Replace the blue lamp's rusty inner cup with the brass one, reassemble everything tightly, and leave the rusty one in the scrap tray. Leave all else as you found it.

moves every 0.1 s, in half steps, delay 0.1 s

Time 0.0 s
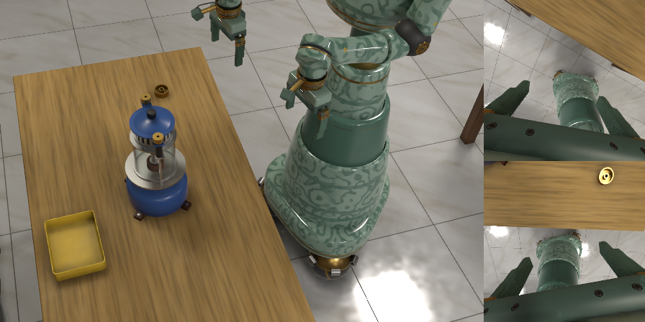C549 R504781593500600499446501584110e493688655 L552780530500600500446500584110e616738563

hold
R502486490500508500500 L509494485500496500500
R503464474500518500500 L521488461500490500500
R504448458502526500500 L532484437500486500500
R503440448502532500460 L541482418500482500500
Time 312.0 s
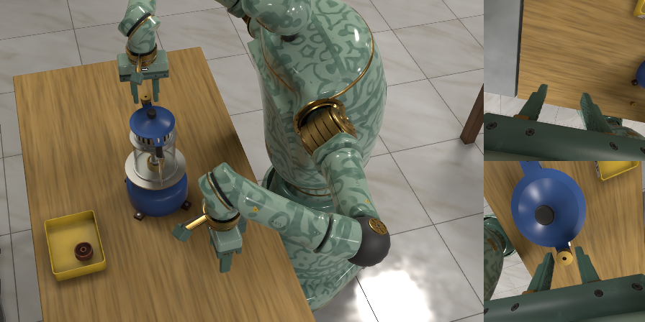C549 R457768530500600500402500480036e461715603 L503772425499600500470500595055e570745417

hold
hold
R502498500500462500500
R502498500500424500500
R502498500500412500500
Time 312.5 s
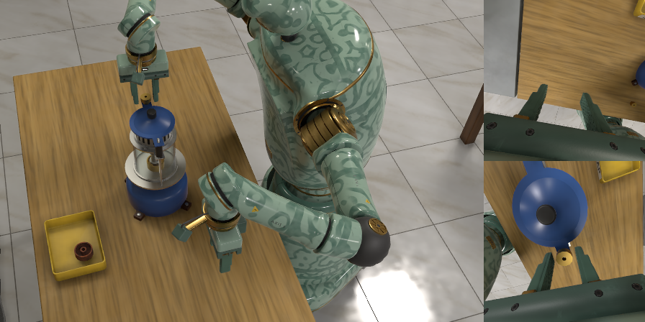C549 R457768530500600500405500469036e461715603 L503772425499600500470500595055e570745417

R500500502500414500500
R500500502500414500500
R502498500500412500500
R502498500500412500500
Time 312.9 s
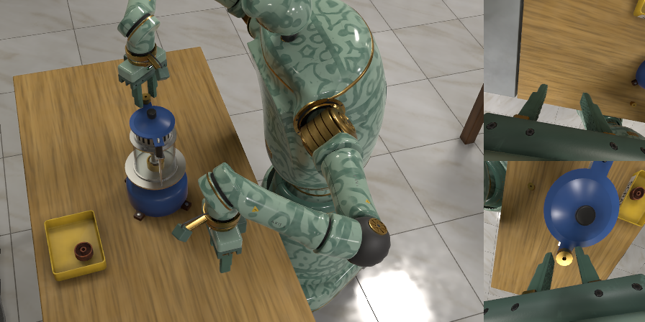C549 R457768530500600500445500416036e461715603 L503772425499600500470500595055e570745417

R502500500500414500500
R500500500500412500500
R502494500500418500500
R502476500498450500500
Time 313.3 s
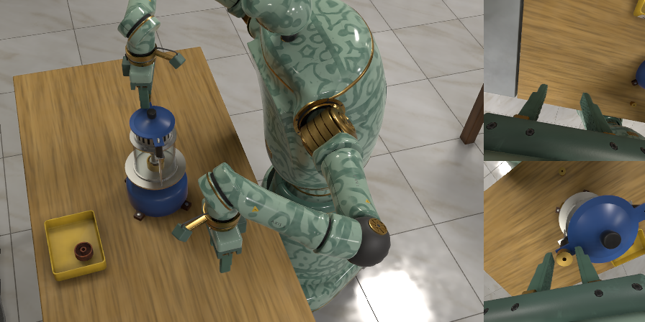C549 R457768530500600500510500400036e461714602 L503772425499600500470500595055e570745417

R508462503498480500500
R529474507500482500500
R553496512500472500500
R563512511500466500500
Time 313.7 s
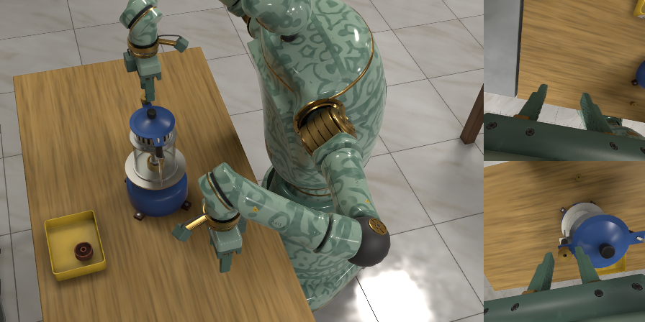C549 R459762531500600500537500407036e463711603 L503772425499600500470500595055e570745417

R563520511500462500500
R562526507500462500500
R558532504500464498500
R554536504500464498500
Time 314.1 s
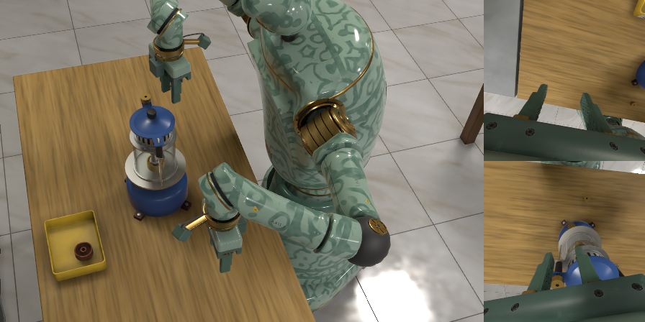C549 R473767533499600500562500421036e463712605 L503772425499600500470500595055e570745417

R553542501500464500505
R547548496500464500500
R542552493500464498500
R536556492500462500500
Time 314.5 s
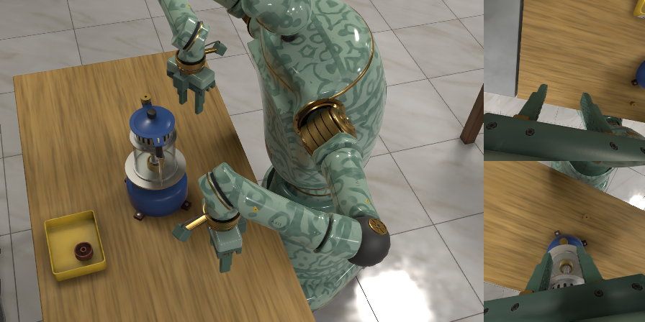C549 R486778532500600500583500445041e460717599 L503772425499600500470500595055e570745417

R530556491500464500500
R526558489500464500500
R523560486500462500500
R521562484500462500500
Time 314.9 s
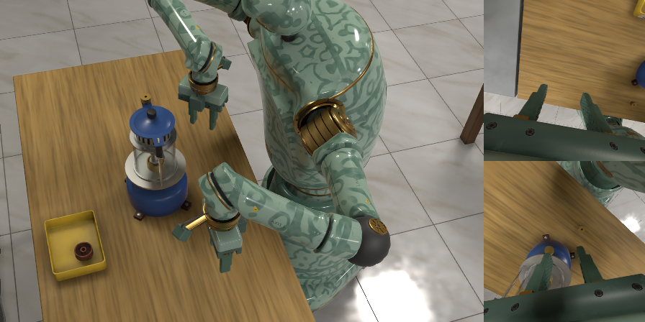C549 R492789530500600500594501467041e459722594 L503772425499600500470500595055e570745417

R517560483498464500500
R515560482498464500500
R515562482500464500500
R517562483500464500500
